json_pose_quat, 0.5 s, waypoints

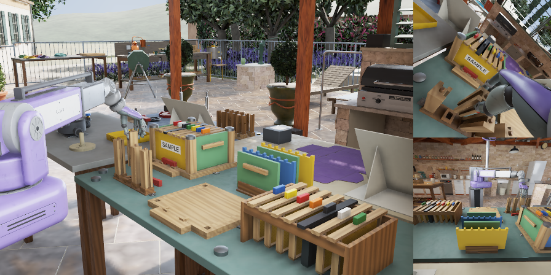R 756 262 985, 0 0 -100, 94 -34 -1, 20, tips 15 36 125, 22 71 124, 3 71 127, -12 81 120, -28 82 106. Base. Camera -455 -867 1398, 82 52 -25, 54 -84 0
{"arm": {"position": [0.756, 0.262, 0.985], "rotation": [0.003, -0.820, -0.573, 0.001], "gripper": 0.020, "thumb": [0.015, 0.036, 0.125], "index": [0.022, 0.071, 0.124], "middle": [0.003, 0.071, 0.127], "ring": [-0.012, 0.081, 0.120], "little": [-0.028, 0.082, 0.106]}, "base": [0.000, 0.000, 0.000]}

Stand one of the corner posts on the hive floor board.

{"arm": {"position": [0.793, 0.144, 0.997], "rotation": [-0.002, -0.907, -0.421, 0.000], "gripper": 0.005, "thumb": [0.020, 0.080, 0.101], "index": [0.021, 0.050, 0.120], "middle": [0.004, 0.051, 0.121], "little": [-0.028, 0.082, 0.107]}}
